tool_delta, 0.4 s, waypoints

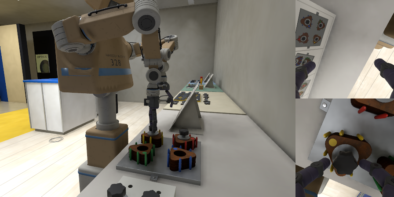R 22 260 740, -1 100 0, 14 0 -99, 49, tips 0 -33 146, 0 33 147. L 86 217 1013, 0 100 0, -99 0 -12, 102, tips 0 60 146, 0 -59 147. Base. Camera 352, 0 17 99, 100 0 0

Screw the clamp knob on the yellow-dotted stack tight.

R500501500500500395488t500508501i500491500 L500500500t500500500i500499500 B500500500
